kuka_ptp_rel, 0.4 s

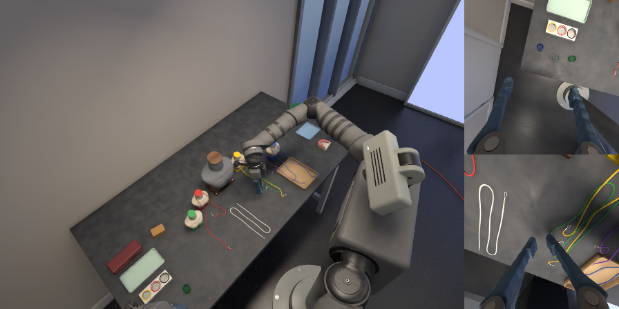R joints 92 37 -104 103 -108 93 -165, 468 -138 901, -17 7 -98, 34 -93 -12, 22. L joints 81 87 -65 102 131 -118 46, 451 544 1068, 17 -2 -98, -15 -99 0, 124. Camera 158 538 1999, 37 -55 -75, -87 -49 -7

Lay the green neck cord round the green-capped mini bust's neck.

R: PTP_REL {A1 5.19, A2 -2.89, A3 -7.10, A4 -0.07, A5 5.64, A6 -4.79, A7 -7.66}
L: PTP_REL {A1 -0.01, A2 0.02, A3 -0.01, A4 -0.03, A5 -0.01, A6 0.05, A7 -0.08}
